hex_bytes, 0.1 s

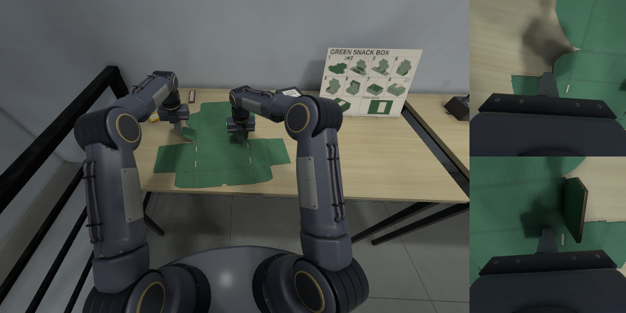R 26 601 561, 1 100 0, 100 -1 9, 0. L -239 556 578, -2 100 0, 100 2 9, 0. Base. Head -5 52. Camera 616, 0 79 62, 100 0 0

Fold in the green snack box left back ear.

803806804800800800FFF8018E27F4800800800FFF800800800800800
